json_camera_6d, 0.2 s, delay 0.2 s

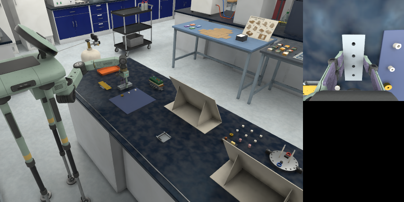R -244 -147 1998, 0 83 56, 63 44 -64, 49. Base. Camera 1027, 0 -83 -56
{"arm": {"position": [-0.244, -0.147, 1.998], "rotation": [0.775, -0.354, 0.523, 0.632, 0.435, -0.642], "gripper": 0.049}, "base": [0.000, 0.000, 0.000]}

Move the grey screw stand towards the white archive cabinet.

{"arm": {"position": [-0.243, -0.144, 1.999], "rotation": [0.775, -0.355, 0.523, 0.632, 0.433, -0.642], "gripper": 0.066}, "base": [0.000, 0.000, 0.000]}
